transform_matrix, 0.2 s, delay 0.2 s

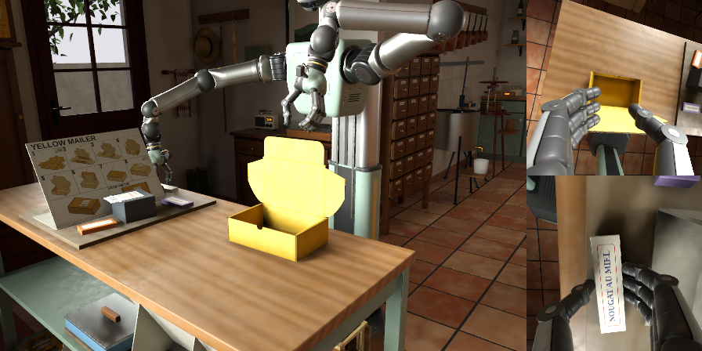R 582 -423 36, -1 21 -98, 94 33 6, 39, tips 0 -37 145, 23 20 147, 0 20 147, -23 20 147. L 482 329 355, 41 -1 -91, 31 -94 15, 40, tips 0 30 145, 23 -28 147, 0 -28 146, -23 -28 146. Base. Camera 1247 1222 510, -57 -79 -25, -81 59 -3
right matrix: -0.336 0.942 -0.009 0.582 0.920 0.330 0.213 -0.423 0.204 0.063 -0.977 0.036; gripper: 0.039; thumb: 0.000 -0.037 0.145; index: 0.023 0.020 0.147; middle: 0.000 0.020 0.147; ring: -0.023 0.020 0.147
left matrix: 0.857 0.307 0.414 0.482 0.341 -0.940 -0.011 0.329 0.385 0.151 -0.910 0.355; gripper: 0.040; thumb: 0.000 0.030 0.145; index: 0.023 -0.028 0.147; middle: 0.000 -0.028 0.146; ring: -0.023 -0.028 0.146
base: 0.000 0.000 0.000

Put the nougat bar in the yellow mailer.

right matrix: -0.330 0.944 0.004 0.586 0.925 0.322 0.203 -0.431 0.190 0.070 -0.979 0.044; gripper: 0.020; thumb: 0.000 -0.019 0.142; index: 0.023 0.009 0.144; middle: 0.000 0.010 0.144; ring: -0.023 0.008 0.144
left matrix: 0.858 0.307 0.413 0.482 0.342 -0.940 -0.012 0.328 0.384 0.151 -0.911 0.355; index: 0.023 -0.028 0.146
base: 0.000 0.000 -0.001
